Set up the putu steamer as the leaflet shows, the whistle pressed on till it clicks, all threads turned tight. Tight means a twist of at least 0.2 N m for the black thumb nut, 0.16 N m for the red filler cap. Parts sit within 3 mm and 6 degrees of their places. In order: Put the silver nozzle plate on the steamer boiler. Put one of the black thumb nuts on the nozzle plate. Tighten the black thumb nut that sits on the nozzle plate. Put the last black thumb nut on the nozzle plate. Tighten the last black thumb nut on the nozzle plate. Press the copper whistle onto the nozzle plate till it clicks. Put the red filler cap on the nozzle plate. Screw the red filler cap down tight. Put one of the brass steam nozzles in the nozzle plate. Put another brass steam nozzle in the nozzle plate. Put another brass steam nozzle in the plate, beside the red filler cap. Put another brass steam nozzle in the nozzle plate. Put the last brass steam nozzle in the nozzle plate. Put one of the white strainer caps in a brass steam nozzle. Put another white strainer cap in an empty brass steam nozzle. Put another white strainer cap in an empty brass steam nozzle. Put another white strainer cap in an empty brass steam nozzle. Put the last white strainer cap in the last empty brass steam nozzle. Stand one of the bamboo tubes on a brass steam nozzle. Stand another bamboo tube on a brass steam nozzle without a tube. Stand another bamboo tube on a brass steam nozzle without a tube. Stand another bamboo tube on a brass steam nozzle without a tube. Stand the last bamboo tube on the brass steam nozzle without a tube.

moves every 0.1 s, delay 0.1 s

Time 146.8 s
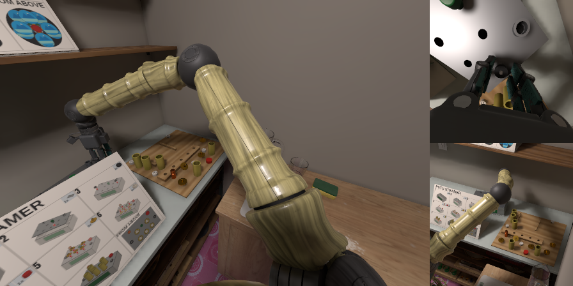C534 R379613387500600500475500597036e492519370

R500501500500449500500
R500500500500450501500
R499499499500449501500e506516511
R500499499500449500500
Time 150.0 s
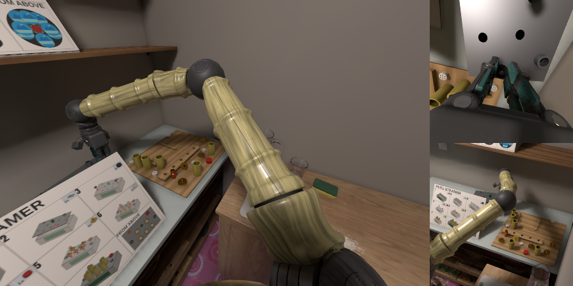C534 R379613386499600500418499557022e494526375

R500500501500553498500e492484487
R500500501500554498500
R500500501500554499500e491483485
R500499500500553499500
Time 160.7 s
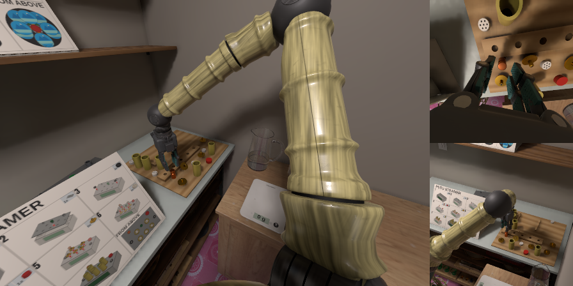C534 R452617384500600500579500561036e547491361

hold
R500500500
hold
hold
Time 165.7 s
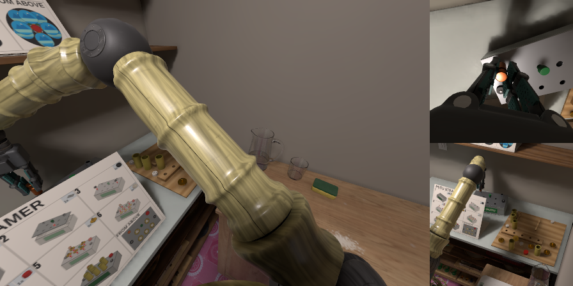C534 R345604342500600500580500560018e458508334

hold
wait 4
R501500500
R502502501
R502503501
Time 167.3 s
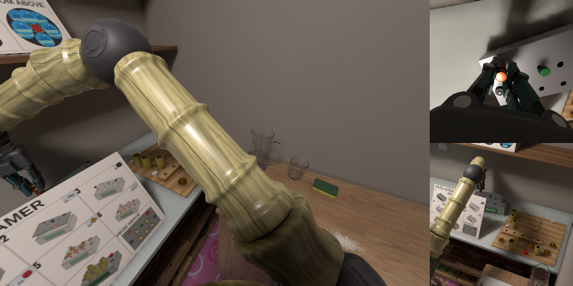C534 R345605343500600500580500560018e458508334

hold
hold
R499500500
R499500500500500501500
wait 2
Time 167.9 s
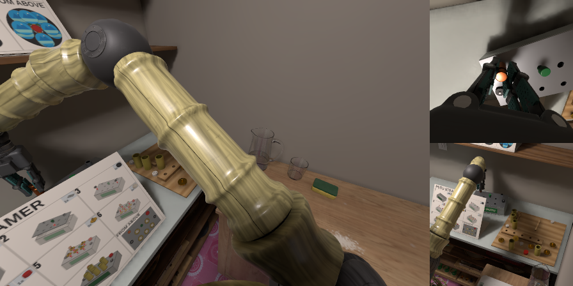C534 R345605343500600500580500560018e458508335

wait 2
R500500500
R500501500
R499501499
R499501499
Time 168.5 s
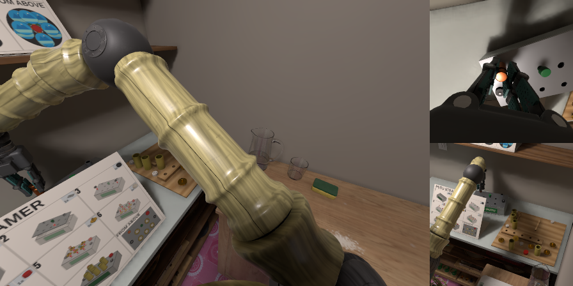C534 R345606343500600500580500560018e458508335

R500502500
R500504500
R500505500
R500504500
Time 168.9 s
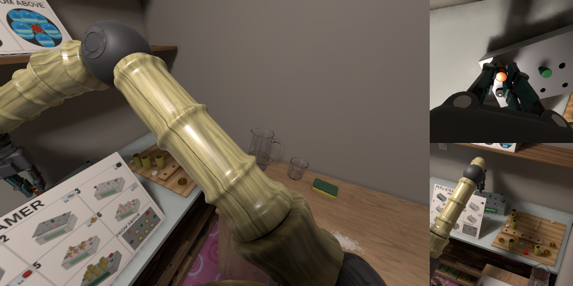C534 R345607343500600500580500561018e457509335

R500504500
R500504500
R500504500
R500505500
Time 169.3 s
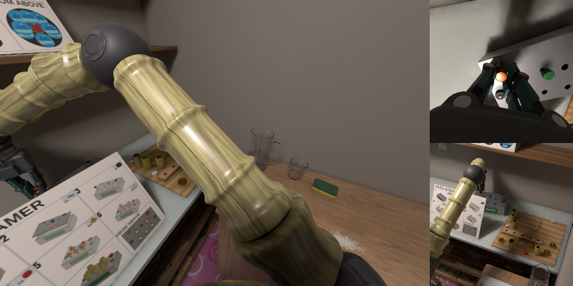C534 R345609343500600500580500560018e457509335

hold
R500500500
hold
hold
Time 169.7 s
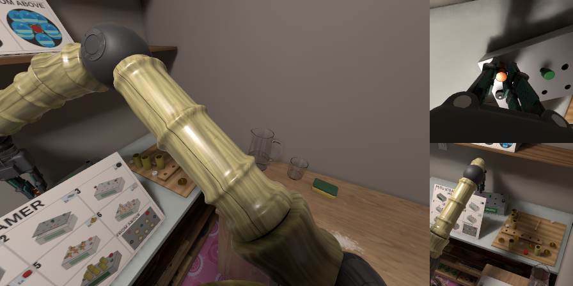C534 R345609343500600500580500561018e457509335

hold
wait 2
R500503500
R500505500
R500508500
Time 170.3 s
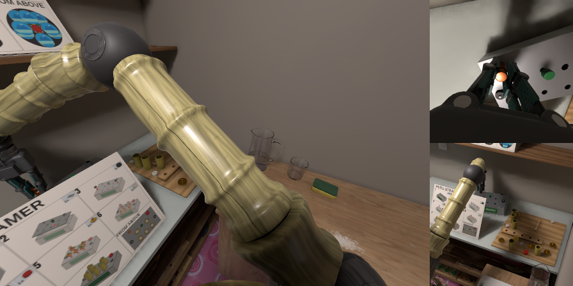C534 R345609343499600500580501560018e457509335

R500509500
R500509500
hold
R500506500
R500503500
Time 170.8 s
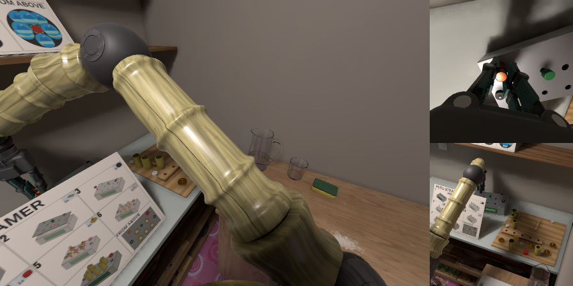C534 R345609343499600500580500560018e456510335

R500500500
R500498500
R500497500
hold
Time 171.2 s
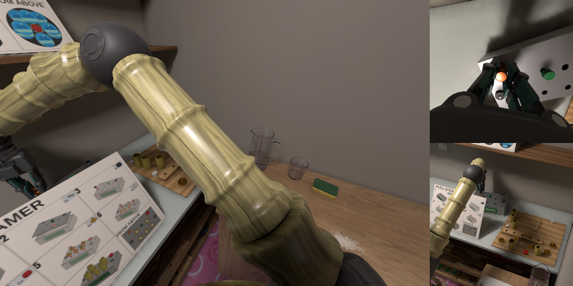C534 R345609343500600500580500560018e457509334

hold
R500499500
hold
hold
hold
R500500500
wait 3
R500500500500500500512
hold
hold
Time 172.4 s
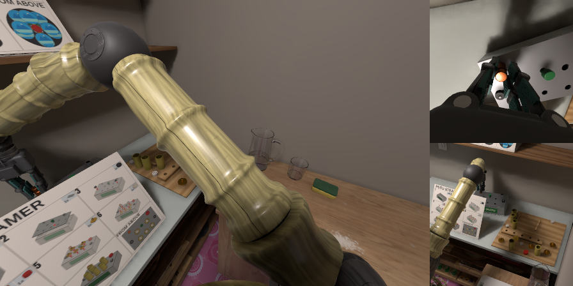C534 R345609343500600500580500560031e457509334

hold
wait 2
R500485499
R502471501500500500518
R511471507500499500500
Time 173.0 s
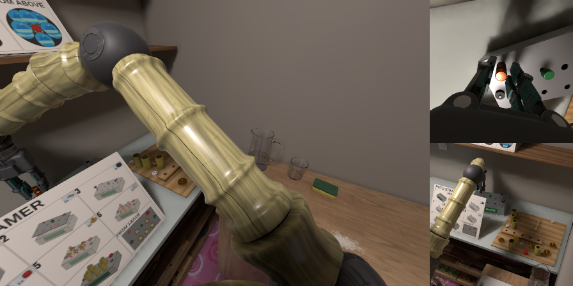C534 R345605343499600500580500560030e459506333

R522483514500498500500
R533496523500497500500e529487519
R541505527500495499500e534490525
R545508529500495499500e536491525
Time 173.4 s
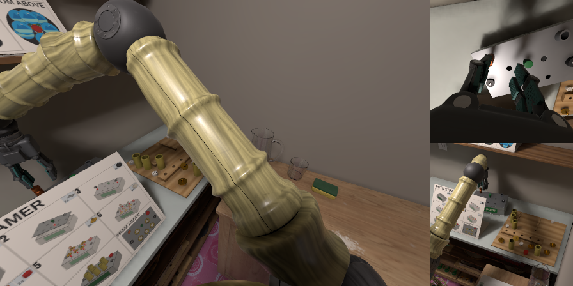C534 R354599349499600500578500563048e467502338

R544508529500495500500
R544508528500495500500
R544509528500495499500e536496522
R545509529500494499500
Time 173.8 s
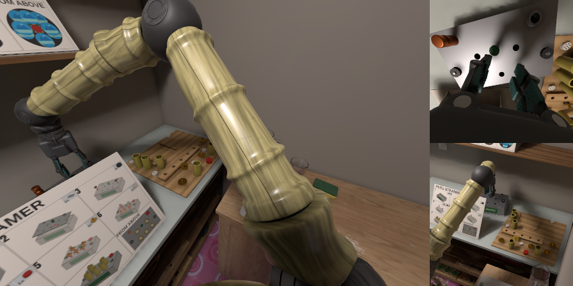C534 R376603363499600500572500569048e487497350

R545508530500494499500
R545507528500494499500e538500519
R545507526500494500500
R546507526500494500500
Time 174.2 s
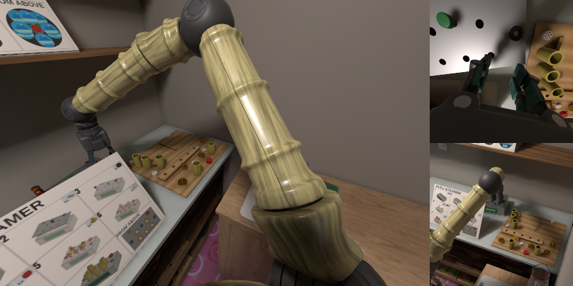C534 R396607376500600500565500576048e504497359

R547505525500493499500e541500515
R548503523500493499500e543502515
R549503522500494499500e545501512
R550502520500494499500e546501509
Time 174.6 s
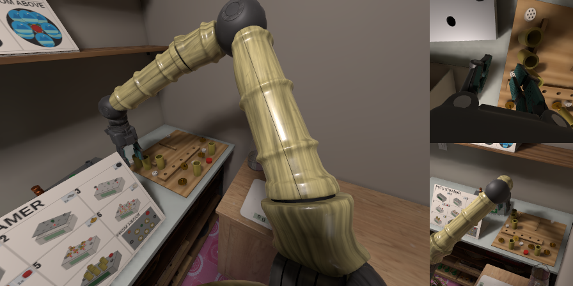C534 R417609386499600500557500582048e524497365

R550500518500494499500e547501507
R550499517500494499500e548502506
R550499517500494500500
R551500518500494500500
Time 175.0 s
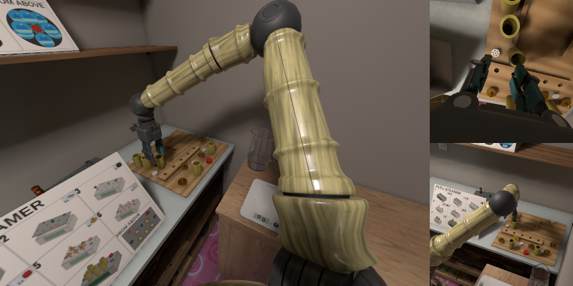C534 R439610395499600500549500587048e546498368

R550499517500494499500e548507501
R550499517500494499500e548510500
R551499518500494499500e548510498
R551499517500495499500e547511497
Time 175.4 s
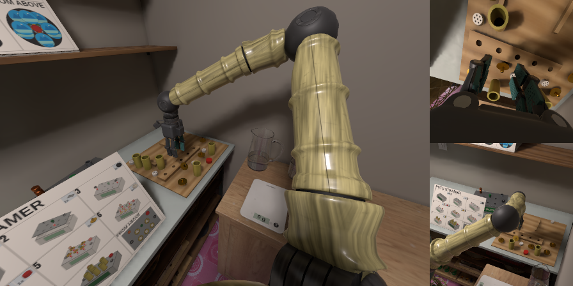C534 R462610402499600500540500591048e568502368

R550499517500495499500e547513495
R550500517500495499500e546515494
R549502516500496499500e543515493
R538508513500497499500e532514496
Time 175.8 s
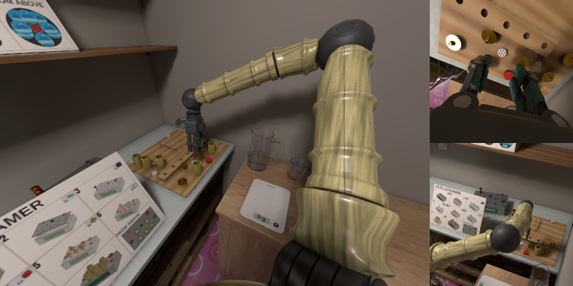C534 R481610409499600500534501594048e584507366

R525513509500498499500e518512499
R512509505e507506500
R503502501e501501500
R500499499501500499500e498498500
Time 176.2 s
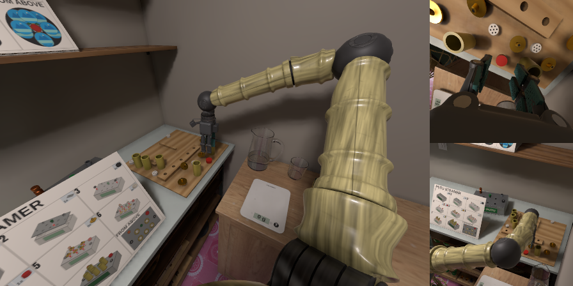C534 R493614413499600499531501595048e594513365

hold
hold
hold
hold
hold
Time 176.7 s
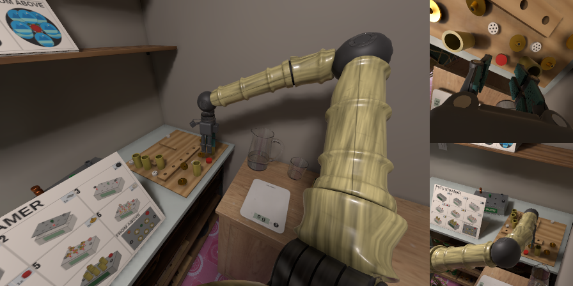C534 R494614413500600500531500595048e594512365

hold
R500513500
R500527499
R500535499e494511511
R500536499e494513512
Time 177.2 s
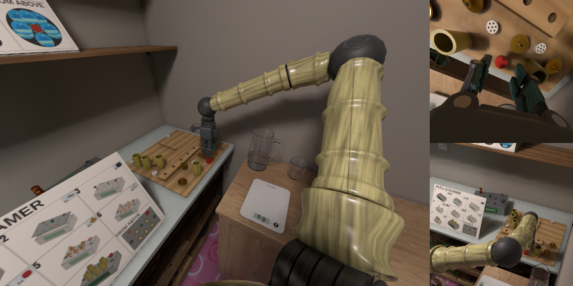C534 R494624413500600500531500595048e592515368

R500530499e494510509
R499521499e495507506
R499510499
hold
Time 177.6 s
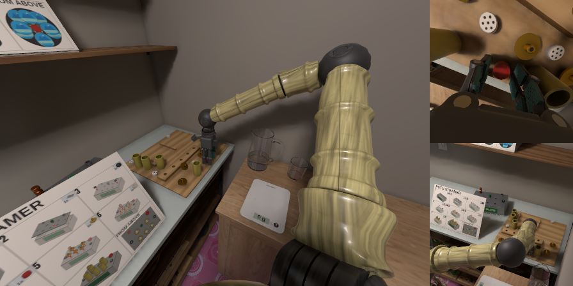C534 R494634413500600500531500595048e589518371

R500500500
R500500500500500500460
R500500500500500500460
R500499499500500500460
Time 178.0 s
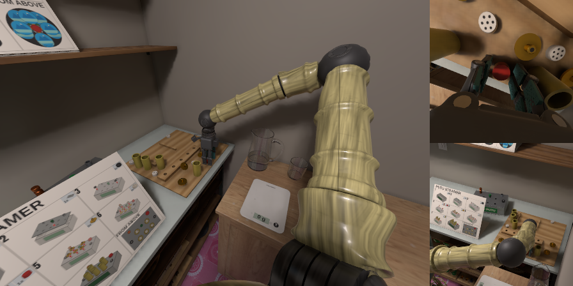C534 R494634413500600500531500595036e589518371

R500499499500500500490
R499499499500500500490
R499500500500500500490
hold
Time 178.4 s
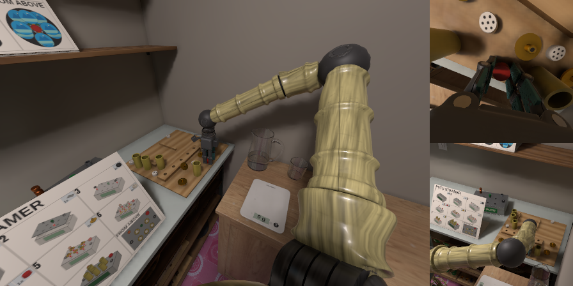C534 R493634413500600500531500595031e589518372

hold
R500499499
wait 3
R500488500
R500475500
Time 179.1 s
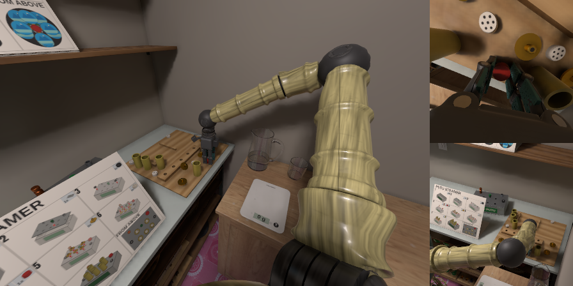C534 R494634413500600500531500595031e590518371

R499463499e509490489
R499456499e510489488
R499450500e509486486
R498447500500498499500e507485486
